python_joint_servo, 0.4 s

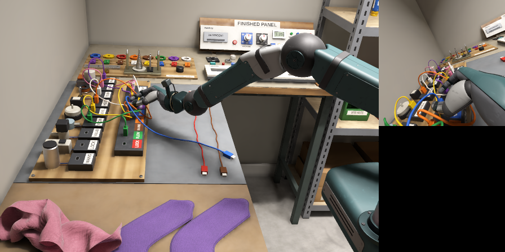R joints -48 68 66 -27 77, 589 650 76, 5 93 -36, 100 -5 1, 13, tips 15 27 124, 15 66 125, 6 43 74. Torso joints 626. Base. Camera -504 573 608, 87 -9 -49, -7 -100 6
arm.servo_j([-0.844, 1.183, 1.148, -0.474, 1.340])
arm.gripper.move(0.013)
arm.move_thumb(0.015, 0.027, 0.124)
arm.move_index(0.015, 0.066, 0.125)
arm.move_middle(0.006, 0.043, 0.074)
torso.move(0.626)
base.move(0.000, 0.000, 0.000)

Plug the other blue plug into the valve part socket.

arm.servo_j([-0.813, 0.998, 1.398, -0.538, 1.339])
arm.gripper.move(0.014)
arm.move_thumb(0.015, 0.026, 0.124)
arm.move_index(0.015, 0.067, 0.125)
